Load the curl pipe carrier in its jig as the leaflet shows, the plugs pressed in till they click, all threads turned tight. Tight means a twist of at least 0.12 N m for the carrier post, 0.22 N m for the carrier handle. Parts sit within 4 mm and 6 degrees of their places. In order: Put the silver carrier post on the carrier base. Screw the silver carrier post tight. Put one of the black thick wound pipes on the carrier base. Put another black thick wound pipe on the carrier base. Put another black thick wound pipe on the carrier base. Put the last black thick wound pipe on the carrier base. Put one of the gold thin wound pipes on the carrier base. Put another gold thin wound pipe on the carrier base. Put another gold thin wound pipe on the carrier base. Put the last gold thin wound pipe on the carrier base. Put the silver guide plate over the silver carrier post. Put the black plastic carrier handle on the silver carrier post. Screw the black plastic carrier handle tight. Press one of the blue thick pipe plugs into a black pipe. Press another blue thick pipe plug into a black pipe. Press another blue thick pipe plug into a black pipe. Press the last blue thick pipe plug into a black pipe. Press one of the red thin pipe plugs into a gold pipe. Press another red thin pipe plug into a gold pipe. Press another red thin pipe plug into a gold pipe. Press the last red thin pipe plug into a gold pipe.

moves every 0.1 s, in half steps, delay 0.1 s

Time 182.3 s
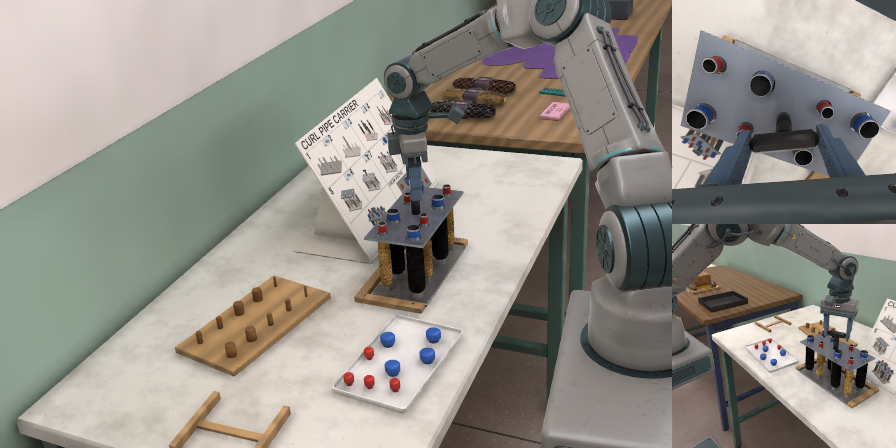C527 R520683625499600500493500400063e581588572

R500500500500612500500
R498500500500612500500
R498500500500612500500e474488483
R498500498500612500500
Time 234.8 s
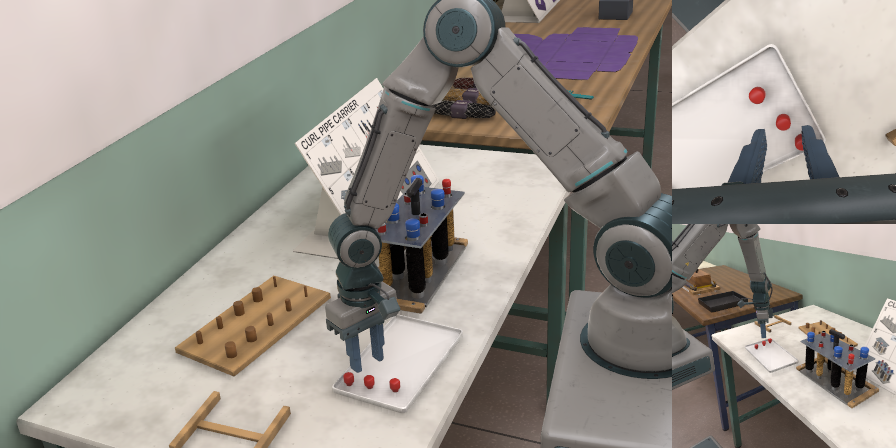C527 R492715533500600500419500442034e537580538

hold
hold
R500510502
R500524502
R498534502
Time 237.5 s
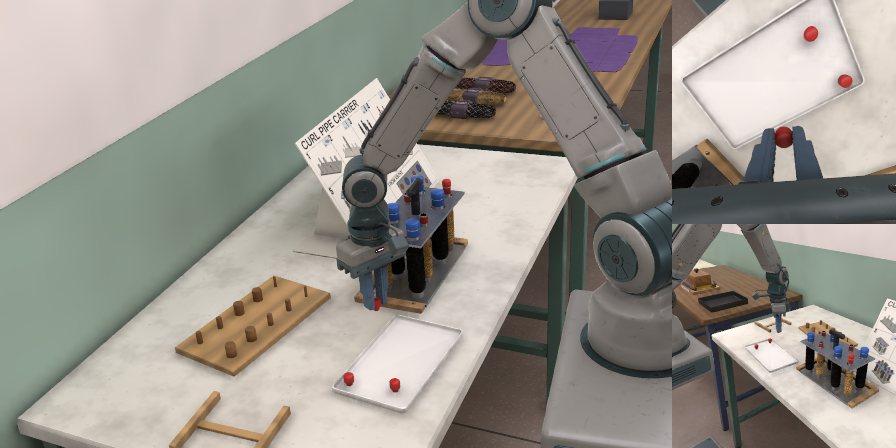C527 R499698562499600500419500442016e558574549

R531438616e556496525
R529440616e550500524
R529440616e541506525
R529440618e535510526
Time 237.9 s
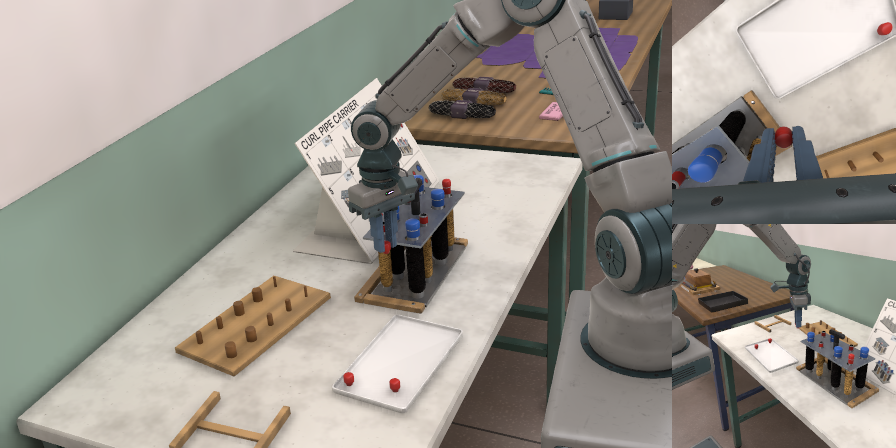C527 R505686584499600500419500442016e567574553

R529438616e529514528
R529438616e523520531
R529440616e514526532
R529440616e508532537
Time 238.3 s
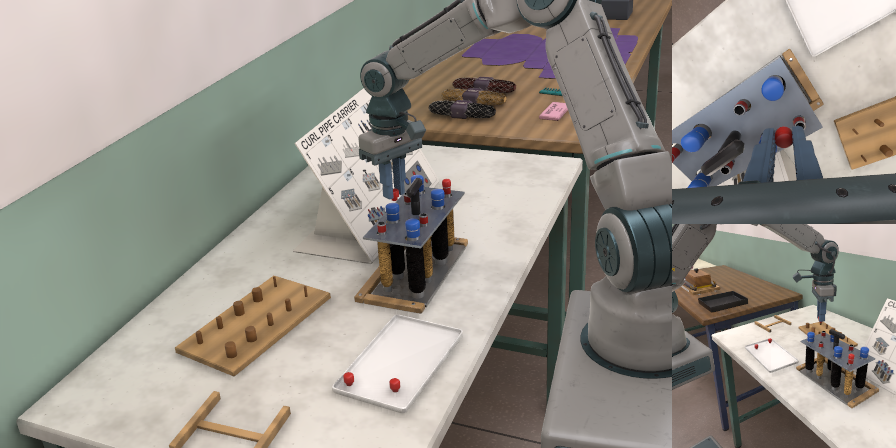C527 R511673610499600500419499442016e574577559

R527448614e501538540
R525490601e494550548
R521538583
R512568552
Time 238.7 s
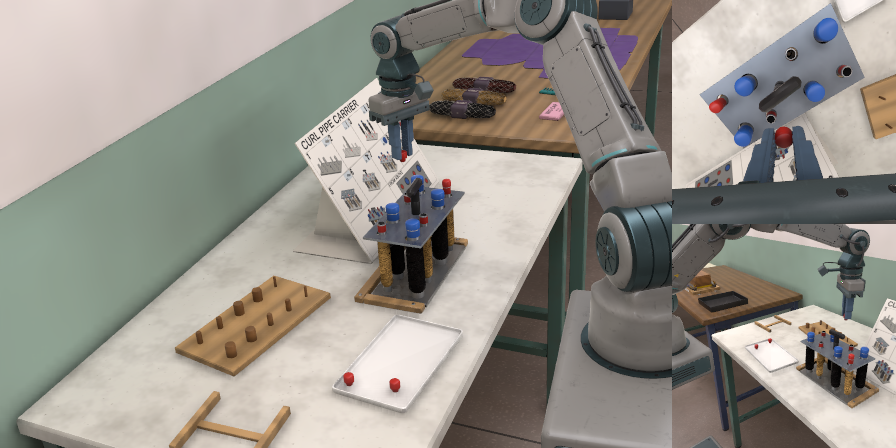C527 R517669635500600500419500442016e574588571

R503574523
R500558504
R498536500
R500516500500502500500
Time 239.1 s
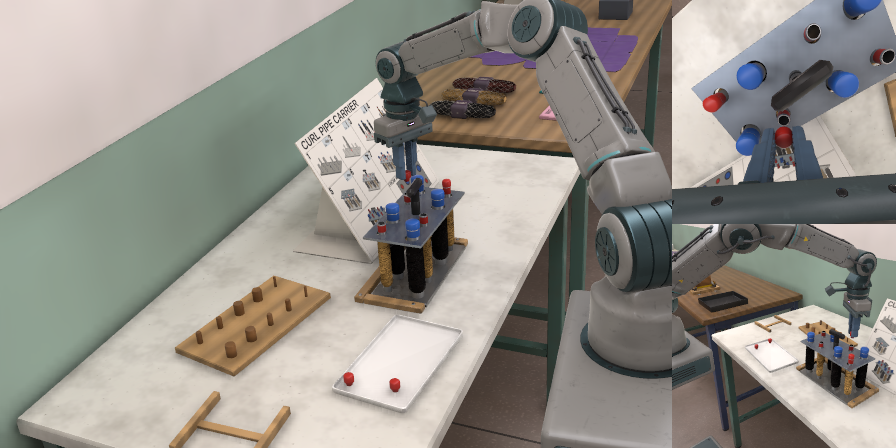C527 R517681638500600500419500442016e573594575

hold
hold
hold
R500512500
R500524500
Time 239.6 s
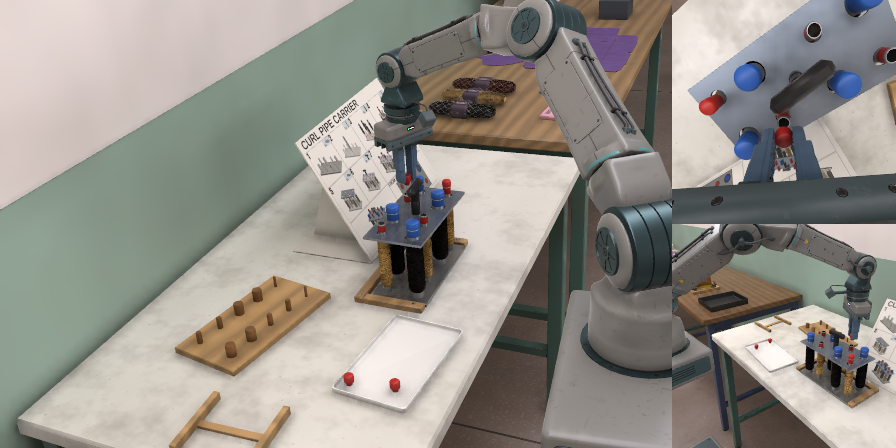C527 R517682638500600500418500442016e573595575

R500528500
R500524500
R500522498
R500522500
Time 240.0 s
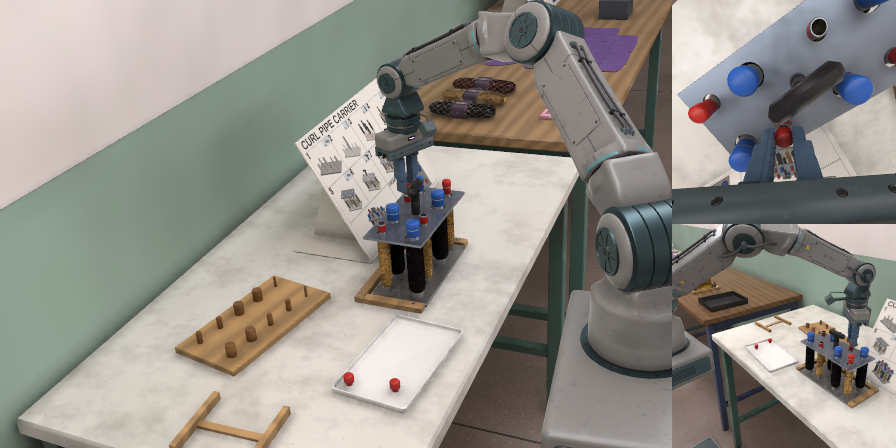C527 R517687637500600500418500442016e572596576

R500526500
R500530500
R500526500
hold
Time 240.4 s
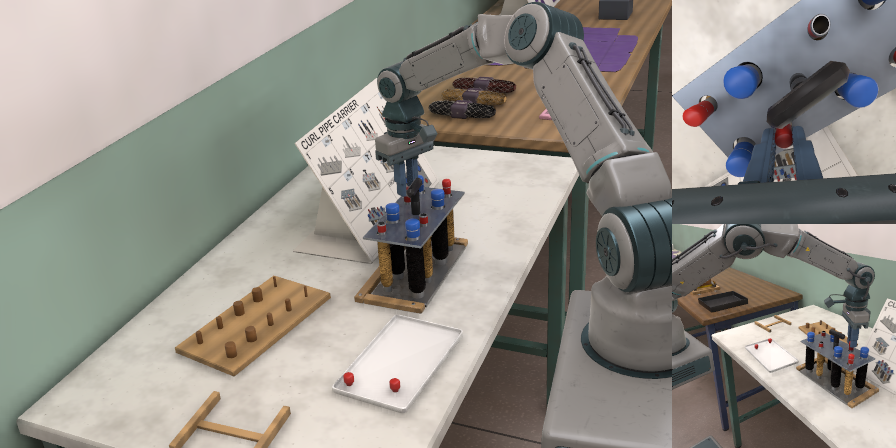C527 R517689637499600501418500442016e572597577

hold
R500514500
R500506500498500500513
hold
R500502500500500500500
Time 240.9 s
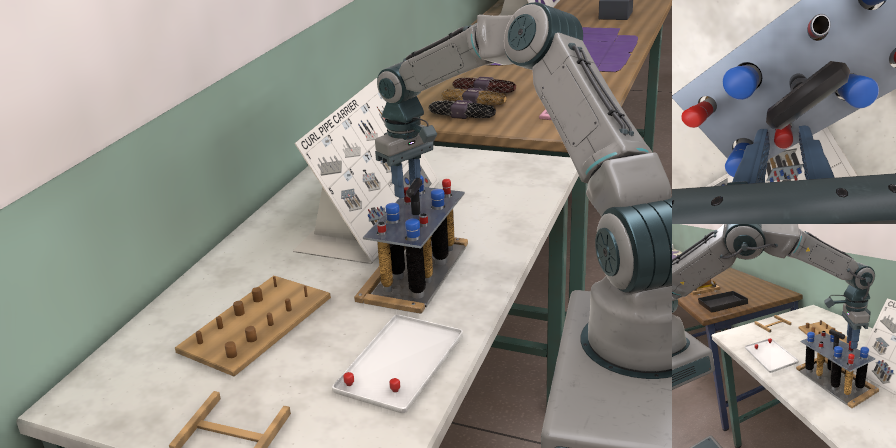C527 R517690638500600500418500442029e572597577

hold
R500494498e506500503
R500484500
R500466498
